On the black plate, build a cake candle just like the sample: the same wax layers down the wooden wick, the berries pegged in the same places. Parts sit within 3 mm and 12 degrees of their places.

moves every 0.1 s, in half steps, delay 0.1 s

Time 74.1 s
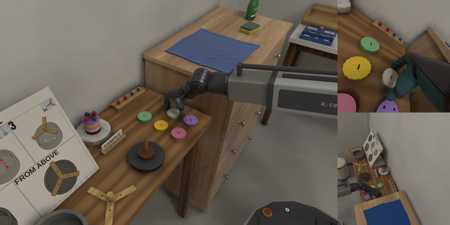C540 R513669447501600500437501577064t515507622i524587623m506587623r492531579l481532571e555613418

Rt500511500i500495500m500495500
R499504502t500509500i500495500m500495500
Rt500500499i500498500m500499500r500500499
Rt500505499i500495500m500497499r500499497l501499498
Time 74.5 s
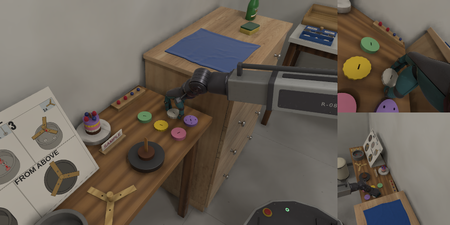C540 R513668447501600500436501577052t515512622i524579623m506578623r492531578l481532571e555613418

Rt501511499i499493500m500495499r500499496l502499496
Rt501512499r500499496
Rt501514498i499491499m500493499r500499496l502500496
Rt500515498i499490499m500492499r500499496l502499496
Rr500499496l501499496
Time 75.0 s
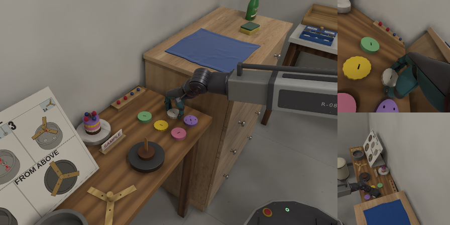C540 R513668447501600500436501577050t515513622i524578623m506577623r492530574l483531566e555613418

Rr500499496l501499496
R499496502r500499496l500500496
R499480502r500499496
R498456501r500499496l500500498
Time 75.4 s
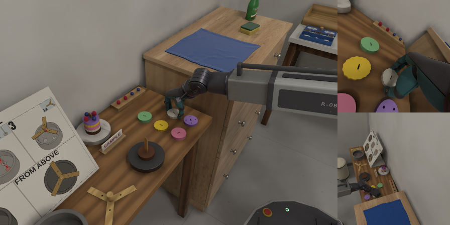C540 R513668447501600500436501577049t515513622i524577623m506577623r492529570l484530560e555613418

R500434500r500500496l500501498
R499420498
R496410493
R487414477500496500500t501515497r500500497
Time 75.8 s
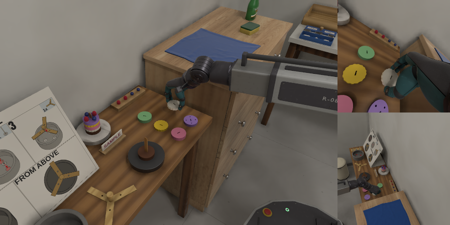C540 R513655447500600500437500577049t515512623i524577623m506577623r492528566l483531557e555602418

R476426453500490500500
R468448434500488500500
R464468419500486500500
R459484412498484501500
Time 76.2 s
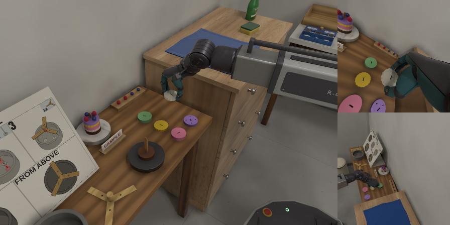C540 R508638437500600500432500573049t515513622i524577623m506577623r492528564l483531557e553588410

R459494412498484501500
R458498412498484501500
R458500412498484501500
R460500414498484501500
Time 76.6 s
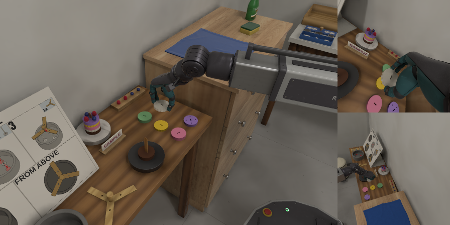C540 R500636418500600500424500565049t515513622i524577623m506577623r492528564l483531557e547586396

R463500417498484501500
R466500429500486500500
R474500447500490500500
R485502469498494501500
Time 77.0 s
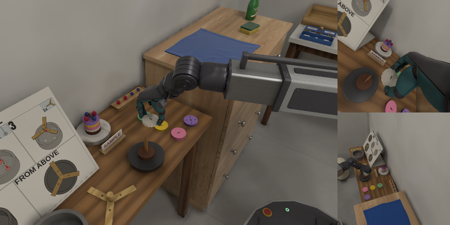C540 R492636399501600501417500556049t515513622i524577623m506577623r492528564l483531557e541586384

R495500489498496501500
hold
hold
hold
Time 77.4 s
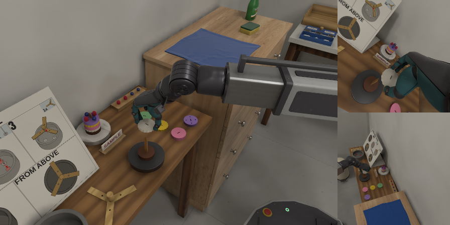C540 R490636395500600500415500553049t515513622i524577623m506577623r492528564l483531557e540586381

hold
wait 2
R498512486499500498500
R495522470
R495526470501500498500
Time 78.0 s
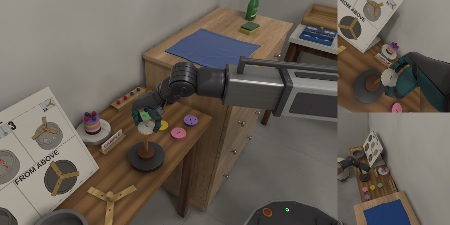C540 R490638393501600500415501553049t515513622i524577623m506577623r492528564l483531557e539587380

R498526480501500496500
R500516492
hold
Rt502515497
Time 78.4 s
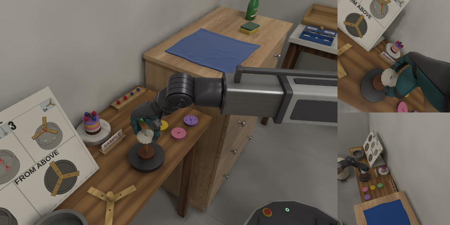C540 R489642389503600501415502553049t515513622i524577623m506577623r492528564l483531557e538591375

hold
hold
R499502502
R499504502
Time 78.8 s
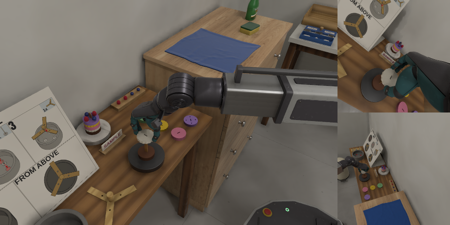C540 R489642389503600500415502553049t516513622i524577623m506577623r492528564l483531557e538591376

R499506502
R501506502
hold
hold
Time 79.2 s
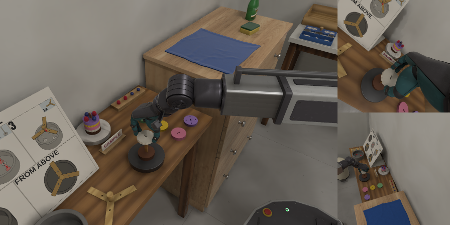C540 R489643389503600501415502553049t516513622i524577623m506577623r492528564l483531557e538592376

hold
R499512502
R499524502
R500540500
R500552500
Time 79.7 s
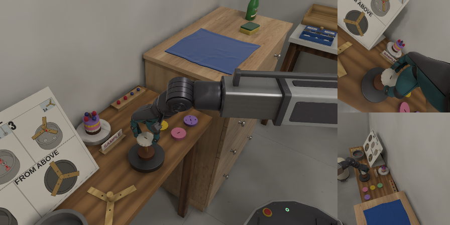C540 R489646389503600501415502553049t516513622i524577623m506577623r492528564l483531557e538594376

R499554502
R499546502
R501532502t500515497
R501518502
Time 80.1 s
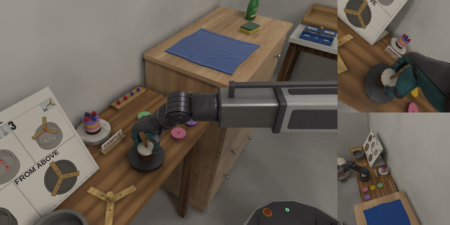C540 R489657389503600500415502553049t516513622i524577623m506577623r492528564l483531557e538603376

R501508502
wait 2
R498502501t500507499i500495500m500496499r500500499
Rt501500500i500501500m500500499r500500499
Rt500499500m500501500r499500500
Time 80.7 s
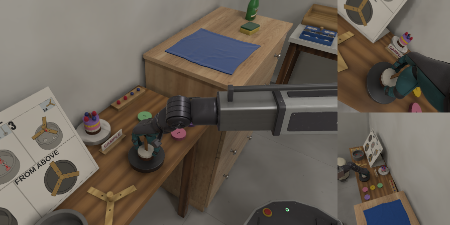C540 R489659388503600501415502553050t515513622i524578623m506577623r492528564l483531557e538605375

Rr499500500
Rt500499500i500501500m500501500r500500499
Rt500499500m500501500r500500499
Rt500495500i500505500m500505500r500500501l500500501
Rt500492499i500509500m500509500r500501505l499501504
Rt500495499r500501505l500500506
Rt500500499i500504500l500500509
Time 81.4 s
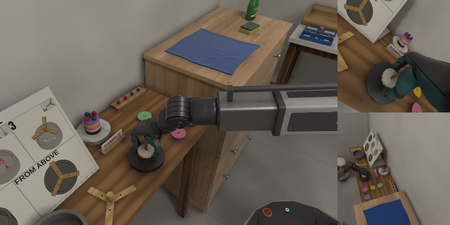C540 R489660388503600500415502553063t515507622i524584623m506584623r492529566l482531558e538605375

Rt500502500r499502508l500501507
Rt500502500
hold
Rr500501502l500500502
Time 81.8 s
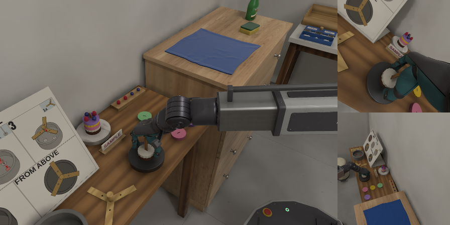C540 R489660388503600500415502553067t515506622i524588623m506588623r491531575l482532567e538605375

Rl500500504
R501488502r500500501
R501466502l500500502
R501440504500498500500
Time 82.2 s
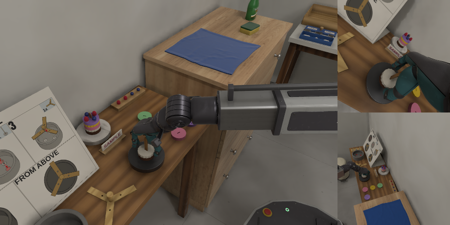C540 R489658388503600500415502553066t515507622i524588623m506588623r491531578l482532570e538605375

R504418507
R519420522498490501500
R540440543498478501500
R555472561499472502500
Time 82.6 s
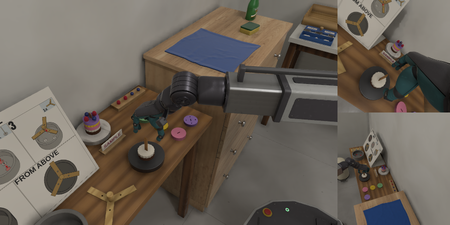C540 R492641392503600500412502548066t515507622i524588623m506588623r491531578l482532570e540591378

R562504567499468502500
R563534567500468500500
R558554562500470500500
R552566556500472500500
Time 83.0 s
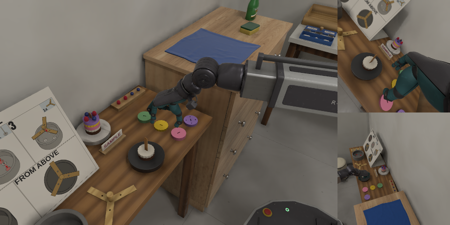C540 R506644405501600500403501525066t515507622i524588623m506588623r491531578l482532570e555591394

R549570552501474502500
R540560544501480502500
R529544533500486500500
R516528520499490498500
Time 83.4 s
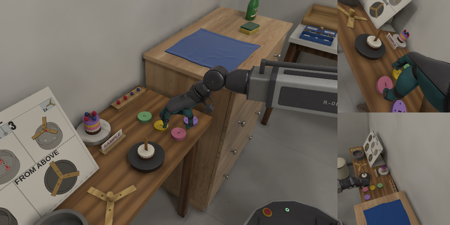C540 R515658416500600500400500508066t515507622i524588623m506588623r491531578l482532570e565603407

R507512508
hold
R500500500500500500500
hold
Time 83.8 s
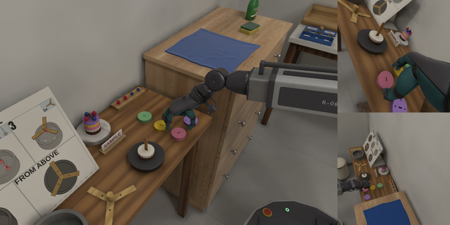C540 R517660417500600500400500505066t515507622i524588623m506588623r491531578l482532570e567606410

hold
hold
R499500502
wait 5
R498514501
R498528499
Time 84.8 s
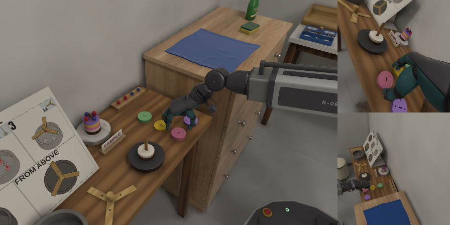C540 R517661417500600500400500505066t515507622i524588623m506588623r491531578l482532570e567606410

R500532500
R500530500
R498524501
R501518502
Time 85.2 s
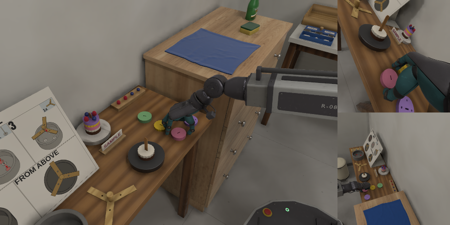C540 R517667417500600500400500505066t515507622i524588623m506588623r491531578l482532570e567611410

R501510502
hold
Rt500503501m500498500
Rt500508500i500497500m500495500r500499496l501500498
Rt501514499i499495500m500492499l502499496
Rt501515499i499494500m500493499r500499496
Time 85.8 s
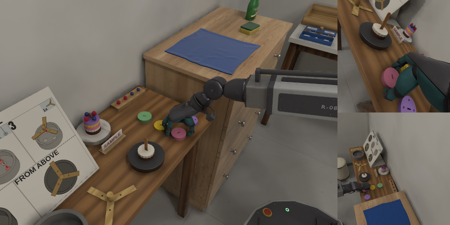C540 R517669417501600500400501505064t515508622i524588623m506586623r491531578l482532570e566613410

Rt501512499i500495500m500494499r500499496l502500496
Rt500509499i500496500m500494499r500499496l502500496
Rt500510499i500495501m500494500r500499496l501499496
Rt500511498i500495500m500493499r500499496l500499496
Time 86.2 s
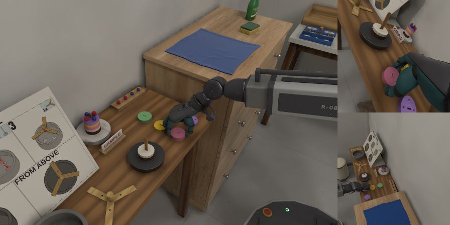C540 R517669417501600500400501505051t516516622i523583623m506581622r491530573l483531564e567613410

Rr500499496l500499496
R498500501m500493499r500499496
R498486501t500512498i500495500r500499496l501500498
R499466502m500492499r500500496
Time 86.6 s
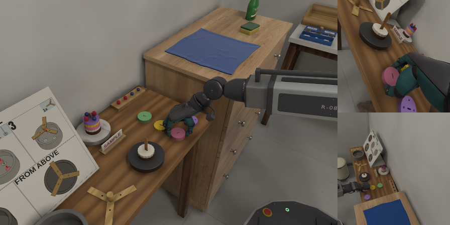C540 R517669417501600500400501505050t515516621i524582623m506580622r492528569l483530559e567613410

R501442502
R498422501t501512498r500500497l500501499
R498410499500502500500
R495406497500506500500
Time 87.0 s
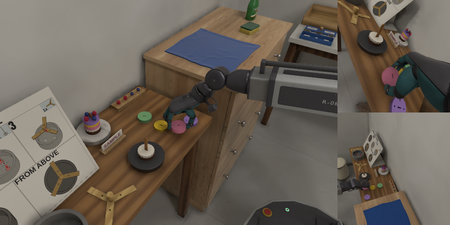C540 R517656417500600500400500505050t515516621i524581623m506580623r492528566l484530557e567603409

R489416491498516501500
R483432484498526501500i499495500m500493499r500501498
R477462480500532500500
R475486478500534500500
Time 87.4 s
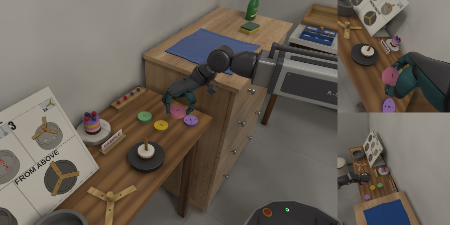C540 R515638415500600500401500517050t515516622i524581623m506580623r492528565l483531556e566588405

R475498478500534500500
R477500480500532500500
R477500480500534500500
R477500478500534500500
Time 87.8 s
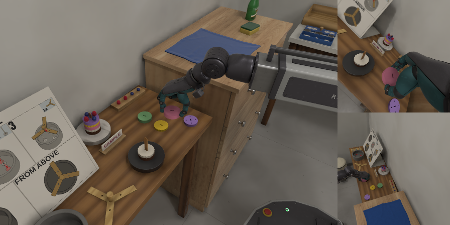C540 R510636410500600500409500541050t516516621i523581623m506580623r492529564l483531556e560587395

R477500478500534500500
R477500480500534500500
R477500480500534500500
R477500480500534500500
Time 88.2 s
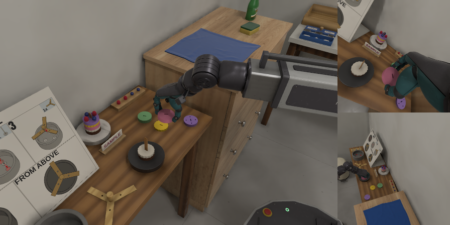C540 R505636405500600500423500564050t516516621i523581623m506580623r492529564l483531556e553586386

R477500478500534500500
R477500478500534500500
R477500480500534500500
R477502480499534498500
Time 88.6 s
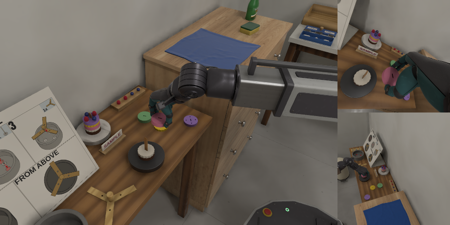C540 R500636400500600500442500582050t516516621i523581623m506580623r492529564l483531556e544586377

R479502479499532498500
R480500481500530500500
R483500486500524500500
R489500491500516500500
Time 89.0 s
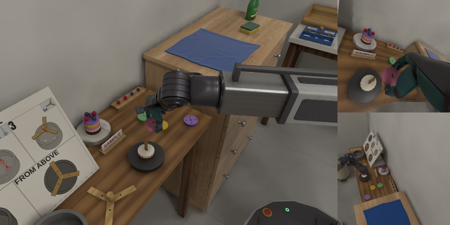C540 R496636395500600500465500594050t516516621i523581623m506580623r492529564l483531556e534587370

R494500495500508500500
hold
hold
hold
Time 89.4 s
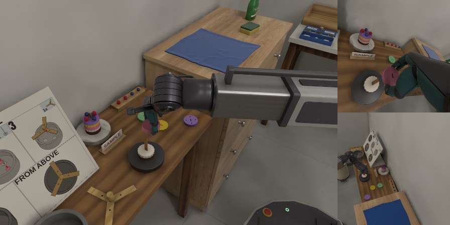C540 R494636393500600500472500596050t516516621i523581623m506580623r492529564l483531556e530587368

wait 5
R488510489499500496500
R479520477498500494500
R479526477499500496500
R485526484499500498500
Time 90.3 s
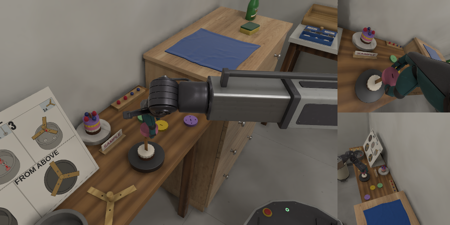C540 R492638390502600500472501596050t516516621i523581623m506580623r492529564l483531556e527588366

R491516492499500498500
hold
hold
hold
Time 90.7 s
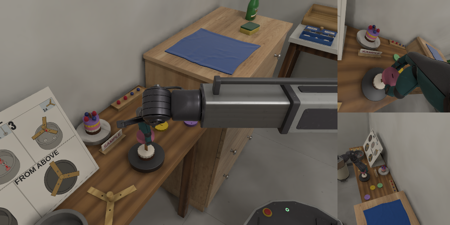C540 R490642388504600500472501596050t516516621i523581623m506580623r492529564l483531556e524591363

R501502504
R501504504
R499506502
R499506502
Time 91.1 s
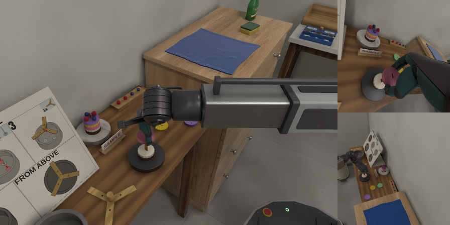C540 R490643388503600500472501596050t516516621i523581623m506580623r492529564l483531556e524591364

hold
hold
hold
R501510502
R501522502
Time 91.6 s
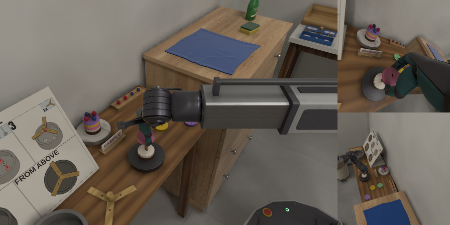C540 R490643388503600500472501596050t516516621i523581623m506580623r492529564l483531556e524592364

R501534502
R499544502
R498546501
R501540502
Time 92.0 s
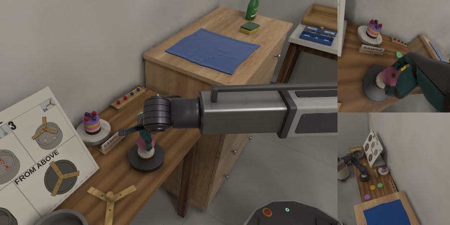C540 R490651388504600500472501596050t516516621i523581623m506580623r492529564l483531556e524598364

R501526502
R501516502
hold
hold
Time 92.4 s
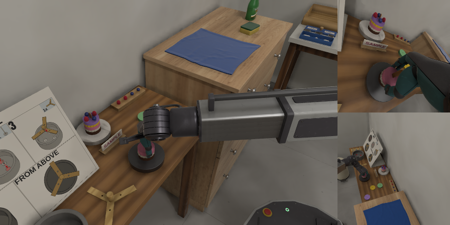C540 R490657388504600500472501596050t516516621i523581623m506580623r492529564l483531556e524604363

R499502502t501509499i500496500m500494499
Rt500503500i500499500m500498500r500500499
Rt500499500i500501500m500501500r500500501l500500501
Rr499500500l499500500
Ri500501500m500501500r500500499l500500499
Rt500499500i500501500m500501500r500500499l501500500
Rt500497500i500503500m500503500l501500500
Rt500493500i500506500m500506500r500500503l500499504
Rl500499507
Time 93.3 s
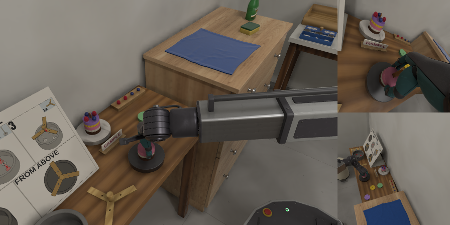C540 R490658388503600500472501596055t515514622i523584623m506583623r492529564l483531556e524604364

Ri500502500r499502509l500500507
Rl500500506
Ri500499500r500500505l500502508
Rr500501503
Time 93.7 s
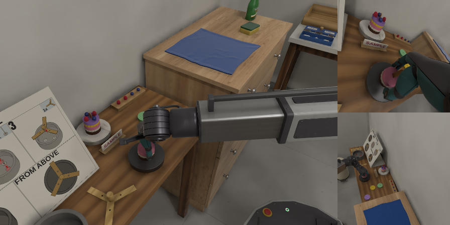C540 R490658388503600500472501596066t515508622i523589623m506588623r491530573l483530563e524604364

Rr500501503l500502505
hold
R501496502r500500501
R501476502
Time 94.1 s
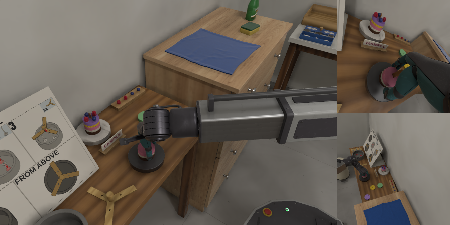C540 R490658388503600500472501596065t515508622i523588623m506588623r491531578l482532569e524604364

R501454504l500500501
R501430510500498500500l500500501
R504420522
R513438550501494502500
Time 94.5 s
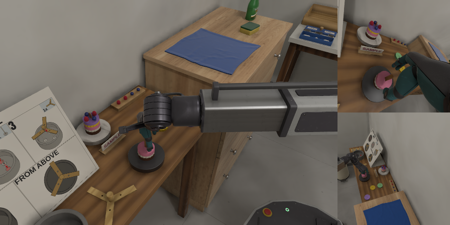C540 R490645389503600500471501596065t515508622i523588623m506588623r492531578l482532570e525596364

R521466577501490502500
R523498591499488502500
R523528591501488502500
R523550587501488502500
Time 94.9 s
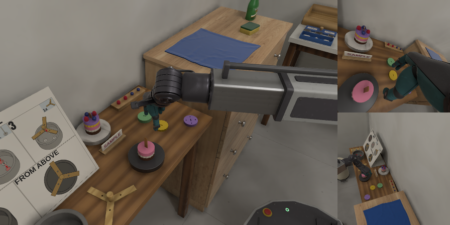C540 R494641406502600499464501593065t515508622i523588623m506588623r492531578l482532570e531589377

R521560577501490502500
R518564570501492502500
R517564564501492502500
R513550550501492502500
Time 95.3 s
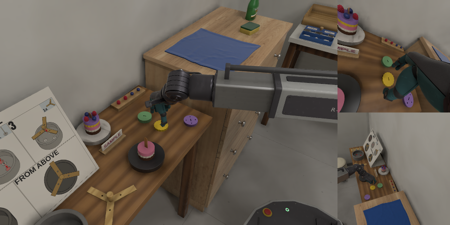C540 R499654422501600499457501590065t515508622i523588623m506588623r492531578l482532570e537599392

R509536537
R506518519
hold
hold
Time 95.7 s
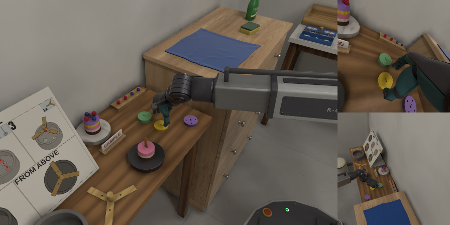C540 R500660429500600500455501589065t515508622i523588623m506588623r492531578l482532570e540606400

hold
R499500502
R499500502500498500500
hold
R500500500500500500500
hold
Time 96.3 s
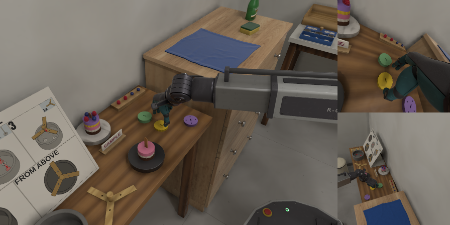C540 R500660429500600500454500589065t515508622i523588623m506588623r492531578l482532570e540606400

hold
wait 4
R501522502
R501542502
R501542502
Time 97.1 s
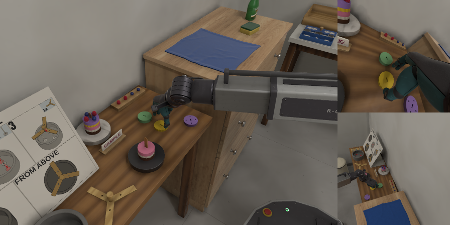C540 R500663429500600500454500589065t515508622i523588623m506588623r492531578l482532570e540608400

R498532501
R500516500
hold
R499504502
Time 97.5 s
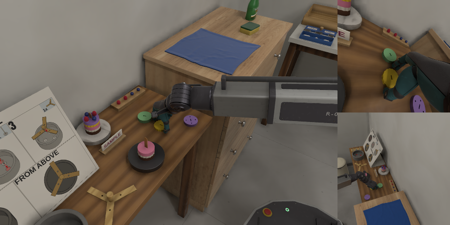C540 R500669428500600500454500589065t515508622i523588623m506588623r492531578l482532570e540613400

Rt499499501
Ri500498500m500498500
Rt500504500i500494500m500495500
Rt500507500i500492500m500492500
Rt500511500m500490500
Rt500511500i500495500m500495500
